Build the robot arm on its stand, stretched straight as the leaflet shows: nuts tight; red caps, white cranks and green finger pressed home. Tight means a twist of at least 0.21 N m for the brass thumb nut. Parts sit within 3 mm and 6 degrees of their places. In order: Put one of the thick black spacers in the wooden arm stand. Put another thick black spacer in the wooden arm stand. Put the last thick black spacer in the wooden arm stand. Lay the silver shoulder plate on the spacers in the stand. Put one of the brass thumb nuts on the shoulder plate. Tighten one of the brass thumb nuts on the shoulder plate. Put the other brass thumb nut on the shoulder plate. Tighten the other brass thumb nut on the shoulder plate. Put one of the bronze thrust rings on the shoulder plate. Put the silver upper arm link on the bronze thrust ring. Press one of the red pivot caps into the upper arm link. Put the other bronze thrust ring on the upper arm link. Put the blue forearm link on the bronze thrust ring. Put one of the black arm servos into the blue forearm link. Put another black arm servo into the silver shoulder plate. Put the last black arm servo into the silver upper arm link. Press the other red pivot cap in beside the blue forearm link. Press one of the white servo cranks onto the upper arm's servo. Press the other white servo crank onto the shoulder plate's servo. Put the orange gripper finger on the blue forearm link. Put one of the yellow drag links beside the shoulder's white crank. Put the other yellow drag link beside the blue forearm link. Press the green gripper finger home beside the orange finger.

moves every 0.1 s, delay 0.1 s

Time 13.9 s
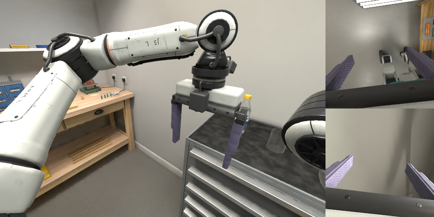C525 R571501216549478416445417490128e577575248 L522563318500600500578500437128e448509330 E540525

R515517440546509482500e518453505
R519515449542510488500e521450501
R517518454538511492500e520450496
R511522455534512499500
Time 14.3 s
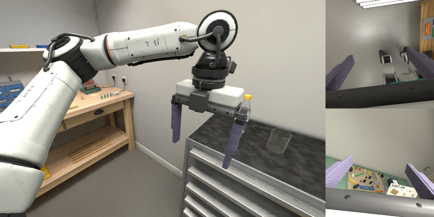C525 R577508190540527412423458452128e583557251 L522563318500600500578500437128e448509330 E540525

R504526454529511508500
R496529454526509516500e527459476
R488532457525506521500e530462469
R484536461526502523500e527464465
